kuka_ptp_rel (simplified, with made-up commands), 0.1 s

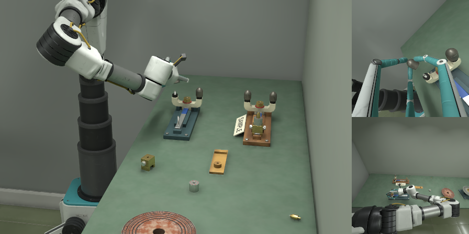R joints 33 89 -72 126 -25 34 -128, 346 -116 135, 12 91 -40, 23 -42 -88, 22, tips 0 -16 198, 16 8 199, -16 9 199. Torso joints 374. Base. Camera 481 -2004 795, -6 91 -40, 100 7 -1

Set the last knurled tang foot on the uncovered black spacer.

PTP_REL {A1 -0.90, A2 -0.16, A3 -0.75, A4 -1.17, A5 3.11, A6 1.98, A7 -0.65}
GRIP(7.3)
